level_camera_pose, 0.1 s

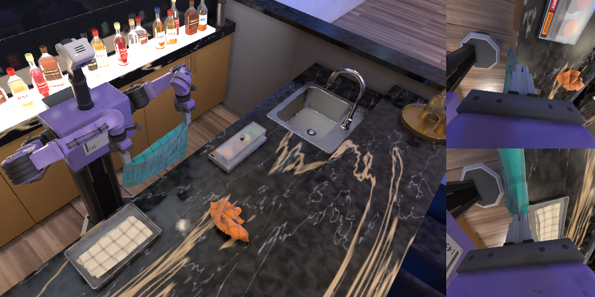R -322 1032 857, 13 99 -11, 74 -17 -65, 2. L -90 1031 1123, 14 98 -12, 75 -18 -64, 2. Base. Camera 1261, 6 73 68, 100 -8 0
R419758464513599489574483435002 L478758531514598488575482436002 B500500500

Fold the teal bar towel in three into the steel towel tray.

R419758464513599489574483435001 L478758531514598489575482436000
